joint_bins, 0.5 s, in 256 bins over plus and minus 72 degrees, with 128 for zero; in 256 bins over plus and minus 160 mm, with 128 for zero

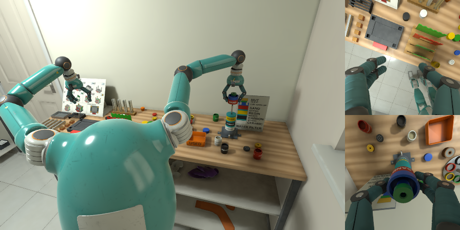R joints 118 37 97 75 74 99 32, 376 -620 247, 0 0 -100, 52 85 0, 48, tips 0 -32 145, 12 32 146, -12 33 147. L joints 102 69 -56 91 -86 99 -52, 546 245 284, 25 -5 -97, -16 -99 1, 70, tips 0 44 145, 12 -43 146, -12 -43 146. Torso joints 458. Base. Camera -528 -148 708, 87 -11 -49, -16 -99 -6

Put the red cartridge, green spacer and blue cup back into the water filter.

124 126 132 132 131 124 126 67 128 128 128 128 128 128 128 128 128 128 128 128 128 128 128 128 142 128 128 128 128 128 128 128 128 128 128 128 128 128
